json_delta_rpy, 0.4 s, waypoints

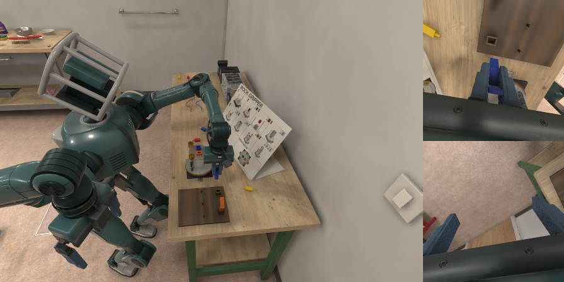R 317 -361 332, 0 0 -100, 0 100 0, 110. L 473 64 133, -1 0 -100, -92 -39 1, 14. Base. Camera 606 -522 820, -20 73 -66, 96 29 3

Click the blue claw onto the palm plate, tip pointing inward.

{"right": {"position": {"x": 0.0, "y": 0.3, "z": 0.2}}, "left": {"position": {"x": -89.4, "y": 90.8, "z": 52.3}, "rotation": {"roll": -0.3, "pitch": 0.3, "yaw": 0.6}, "grip": 0.07}}
